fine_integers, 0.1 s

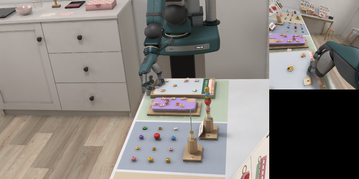R 559 -73 14, 31 33 -89, 73 -68 0, 6, tips 18 31 106, 18 61 108, 7 44 70. Camera 1908 85 733, -87 -16 -46, -11 99 -12
55857,-7273,1427,-26490,-11474,-6395,619,1809,3133,10613,1829,6144,10769,664,4359,6965

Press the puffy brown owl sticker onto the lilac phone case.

55858,-7266,1281,-26481,-11467,-6370,0,1771,3301,10472,1883,5741,10633,664,4359,6665
